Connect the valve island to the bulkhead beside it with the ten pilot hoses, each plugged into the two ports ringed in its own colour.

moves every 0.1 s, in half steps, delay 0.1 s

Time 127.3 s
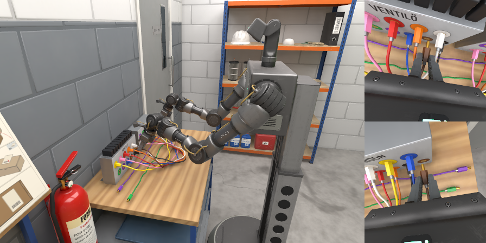C524 R455668620454588511522500598015e550646594 L436669530454588511522500598015e520641478

R500504500 L500504498
R500516500e500518498 L500516498e498516500
R500534500e500536498 L500534500e498534500
R500550498e500550500 L500550500e500548502
R500556500e502550500 L500556500e500550502
R500554500e502548500 L500556500e502548500
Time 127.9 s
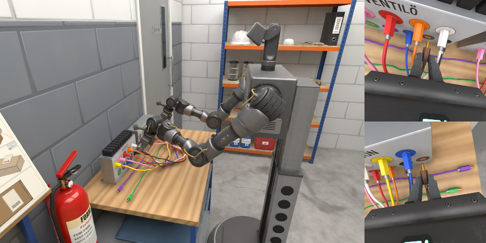C524 R455674620454588511522500598015e550651594 L436674530454588511522500598015e520646478

R500544500e500546500 L502546500e498544500
R500526500e496538501 L502530500e496538501
R500510500e496520501
hold
hold
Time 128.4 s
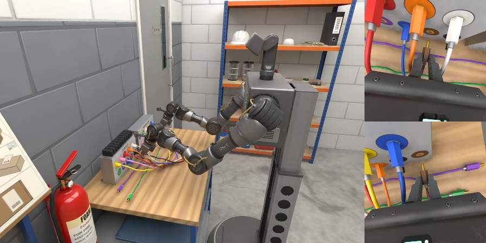C524 R455683620454588510522500598015e550661594 L436683530454588511522500598015e520656478

hold
hold
R498502500 L498502500
R490502502 L490502502
R480502504 L480502504
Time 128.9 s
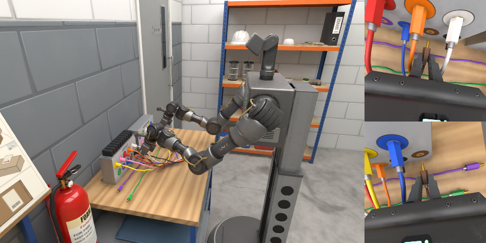C524 R455684620455588511522500598015e550661594 L436683530454588511522500598015e520656478

R473502506 L471502506500498500500
R469500509498498500500 L471502506
R471500508 L475500505
R475498505 L480500502
R475500505 L482500502
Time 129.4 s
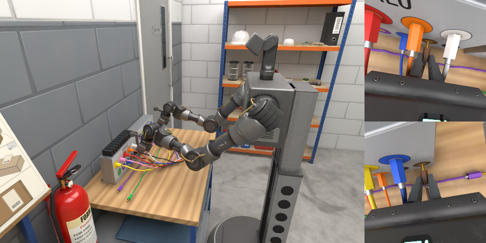C524 R449684622455589509521501598015e545657594 L430684531454588510521500598015e517652480

R477500505 L478502503
R475500505503502503500 L473502506
R471502506503502505500 L469502507501500504500
R465502509 L469502507
R463502510502500508500 L465502507501500506500
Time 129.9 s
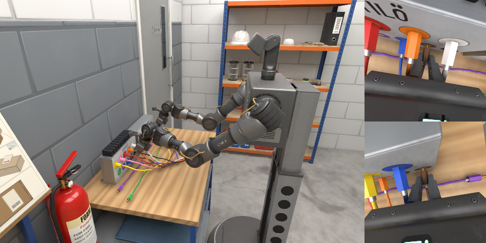C524 R447684622456589510522500598015e542654596 L429684532455589510522500598015e515649482

R463502510 L463502508502498508500
R463502510502500510500 L463502508
L462502506
R463502508 L460502506
hold
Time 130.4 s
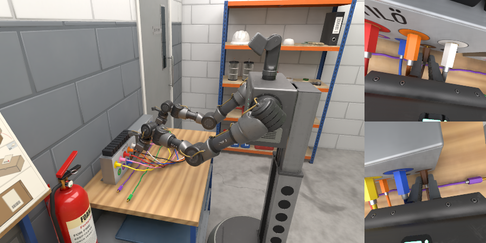C524 R446684622456589509521500598015e541653596 L428684532455589510522501598015e514648483

R461502510
hold
hold
L467502507
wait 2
R473502506 L478502505
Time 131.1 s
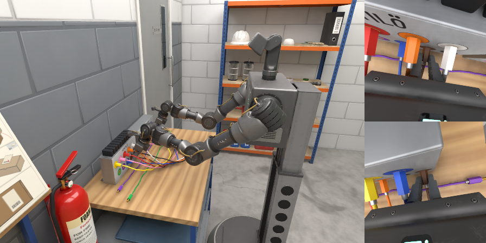C524 R446684622456589509521500598015e541652596 L427684532455589510522501598015e513647483

R486502503502500508500 L490502500501500504500
R498502500501500506500 L500502498
R506502499501500504500 L507502496500500502500
R507502496 L507502496500498500500
hold
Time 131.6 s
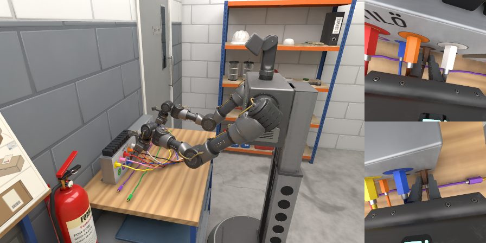C524 R446684622455589509521501598015e543655595 L427684532454588510522500597015e515650481

R505500497
hold
hold
R502498500500500500500 L502498500500500500500 B500500500
hold
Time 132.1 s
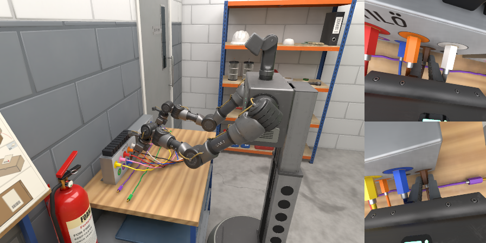C524 R446684622454588510521500598015e543655595 L427684532453588510522500598015e515650481

hold
hold
R500498500 L500500500
hold
hold
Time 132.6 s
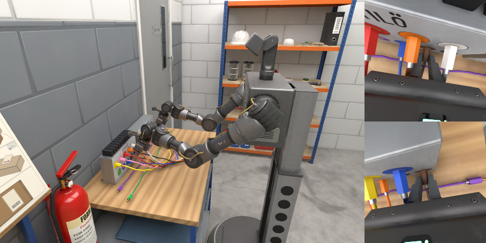C524 R446684622454588510521501598015e543655595 L427684532454588510522500598015e515649482

hold
R500500500500500500510 L500500500500500500510
R500500500500500500507 L500500500500500500507
hold
hold
R505498495 L506498499
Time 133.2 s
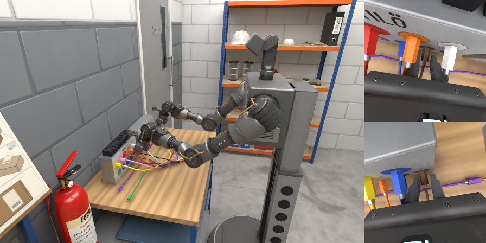C524 R446684623454588509521501598025e543655595 L427684532454588510522500598021e515649482

R527488492 L525490495
R549476488502502498500 L547476488500496500500
R563456487502508500500 L566456482500490502500
R567438490500518500505 L571434477502482508506
R561430497500528500500 L558426475502474512500
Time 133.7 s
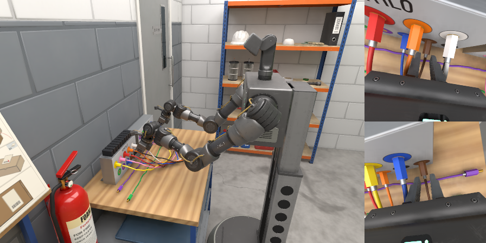C524 R452680621455589511523500597022e548659595 L433681531454588509519500598022e517653479

R546436503500534500500 L540434477504466511500
R532450508498538502500 L523448475506466509500
R526462509497540505500 L516460470506468507500
R521472510495538507500 L511468465506470507500
R516482509496536509500 L506474460508468509500
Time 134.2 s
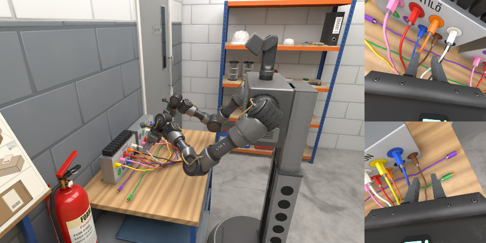C524 R464666621458588522549502587027e552660605 L443666524445584500495497600028e514653467

R510488510498534509500 L498484451510466508500
R508494511498532509500 L492492442512464508500
R506494511496532509500 L489498437512462510500
R506496511496532511500 L488500433512462510500
R506496511496534511500 L488502431514462509500
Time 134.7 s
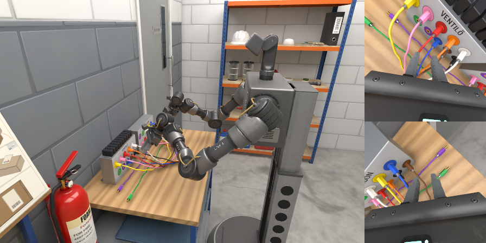C524 R467663624459585532571508570027e554657614 L443662512441580490467487594028e509650456

R504500511497534513500 L486502432514462509500
R505502513497536513500 L486504433512462510500
R505504513497536513500 L486504433512462510500
R504504511496534511500 L488502433512462510500
R504506511496532509500 L488504433514462509500
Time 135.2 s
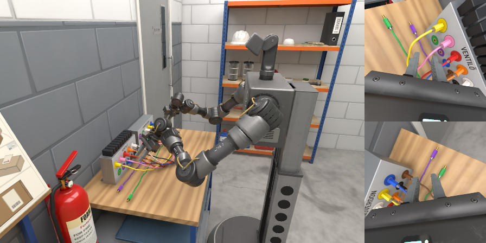C524 R468663627461582541587518545027e555653622 L439663496439577480441474577028e506646444

R504506511496532509500 L488504433514464507500
R504508511496532509500 L488508433511464506500
R506512511496532509500 L490514433511462504500
R506516511495532507500 L491522437511464502500
R506524511495536507500 L494528444509468496500
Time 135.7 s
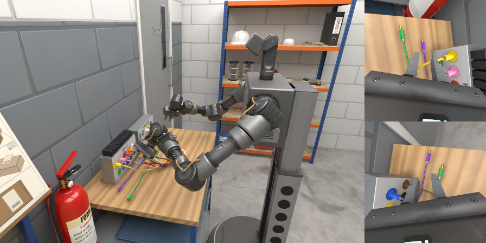C524 R469665630467581549594527519027e554649627 L436665480443576469423463551028e506644435

R508534511493538506500 L495536448507472492500
R508550511492536502500 L496550450505472487500
R508560509489532498500 L496562450505472483500
R507558505491526496500 L499560455505476483500
R507546505493520495500 L501548465505482485500
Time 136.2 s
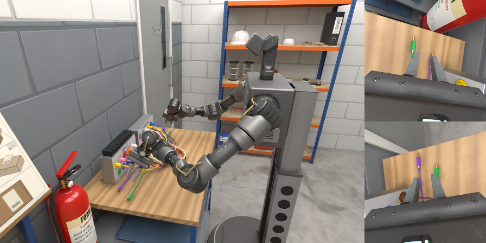C524 R471675632480583552595530490027e552649626 L435675467458582461410467528028e508647435

R504526501495512497500 L500524482502490491500
L501508494
R500500500500500500500
hold
hold
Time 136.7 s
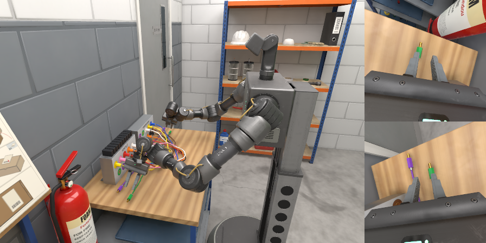C524 R472681633486585550594527479027e551650623 L435681462467585460406473519028e510649438

hold
hold
L502498500
hold
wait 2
R502508502498500492500 L500508500498500492500
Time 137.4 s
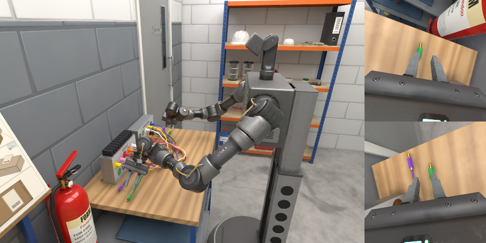C524 R471681633486585551594527480027e551650623 L435681462467585460406473520028e510649437

R503518504497500484500 L500518498497500484500
R503530505495500475500 L499530494495500475500
R504536507493500469500 L500536492493500469500
R505536505493500469500 L501538494493500469500
R505534505495498475500 L501534496495502475500
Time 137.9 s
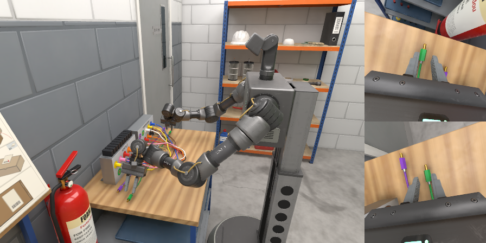C524 R472687634502588547597509479027e547649618 L435687461482588456402491520028e508648444

R505532503497498486500 L502532498
R502530502499500494500 L502528498499500494500
R502520500 L502520500
L500508500
hold
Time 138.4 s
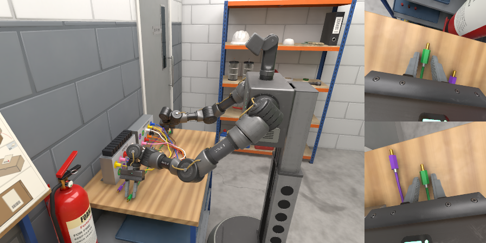C524 R473694634510588546598500479027e544649613 L435694460491589455402500520028e507648450

hold
R500500500500500500473 L500498500498500500473
hold
L500500500500500500500
hold
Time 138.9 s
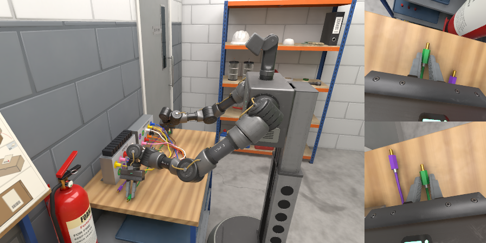C524 R473694634510588546598500479016e544649613 L435694460490588454402500521016e507648450

hold
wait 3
R498482498504496507500 L498484500502504508500
R493462497506492517500 L496464503502506518500
R493440497509490525500 L495440505503510526500
R493426495511488530500 L495428507505512532500
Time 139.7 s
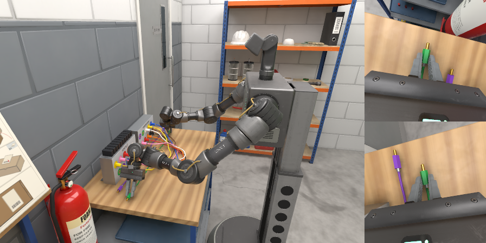C524 R472691634504588548598505482015e545649616 L434691461485588455403495523015e508649447

R491420496511486532500 L494420509505516536500
R489420494509484533500 L492420510504518536500
R487428488508482529500 L493428516502524528500
R488438482509480523500 L494438520500528518500
R486450472509474514500 L495454526496534511500
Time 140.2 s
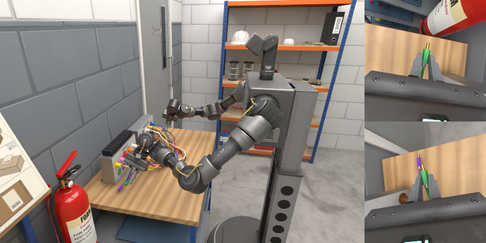C524 R470673633476581553595531495015e552648627 L433673463456581462412468535015e509647433

R482460463508470507500 L493468526493534504500
R479476451505466497500 L495480526494534499500
R478486445504464491500 L497486523493532497500
R480492443506462489500 L499490525493532495500
R480494443506462489500 L499492525491532494500
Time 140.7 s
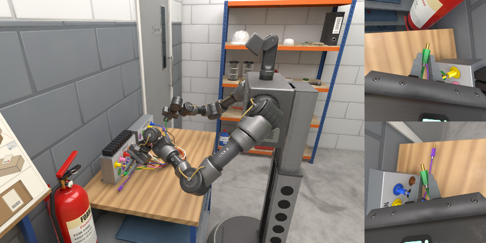C524 R465664623460577549592534521015e552648627 L432665469444578473426467559015e511649432

R480496443505462487500 L499494527492534491500
R480498443503464487500 L498494527490534492500
R482498443505464487500 L498496529490536492500
R481498441505464487500 L500498529490536492500
R482496443505462487500 L500498531490538490500
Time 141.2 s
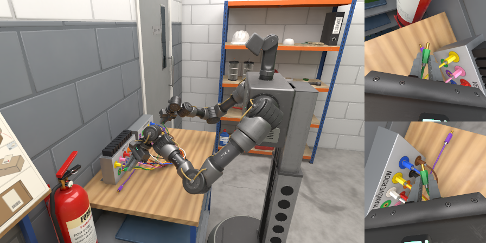C524 R460663610454580539584523550015e549652617 L431663476443580483444477580015e514653439

R482498443503464487500 L500496529490536490500
R482498444506464489500 L500496529490538492500
R482496444506464489500 L500498529490536492500
R482496444506462489500 L500498529490536492500
R482496443504462489500 L500498529490536492500
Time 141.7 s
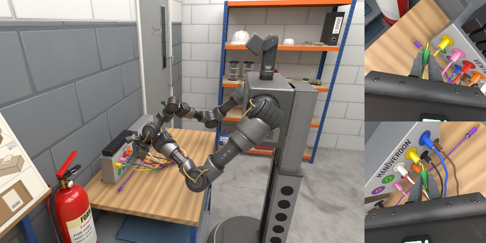C524 R455662594452584528564511576015e544654602 L431663484446584495474489596015e516657451

R482498443506462489500 L499500527490534492500
R484498444506464489500 L501502524492532493500
R483500446506464489500 L499506523492530493500
R482504453504466491500 L499514523492532493500
R482508465503472493500 L495528524493530495500
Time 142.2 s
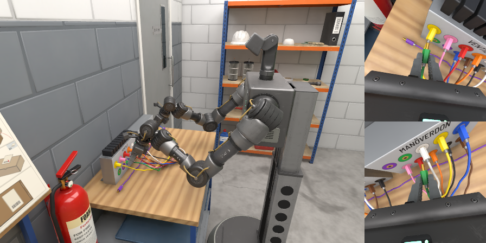C524 R451662582454587518540503591015e541654592 L431663489450587503499496600015e517658459

R483512479501480496500 L490546521495528497500
R484516491500486498500 L487564515497520496500
R485520497500490500500 L488574509498514498500
R486520501500494500500 L488572502498508500500
R488518502500494500500 L490562502500506502500
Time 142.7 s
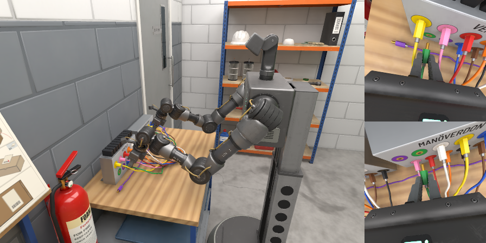C524 R447666577454588511524500597015e540653585 L429675493454589509519500598015e520659466

R492508502 L492536502
L498518500
hold
R500500500
hold
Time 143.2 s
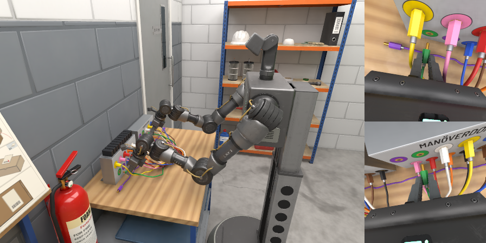C524 R446668578454588510521500598015e540653585 L427683494454588510522500598015e522661467

R494500501 L496504499500500498500
R484500503 L485504499
R474500503502502500500 L476504501
R468502505 L468502503
R469500507 L468498505
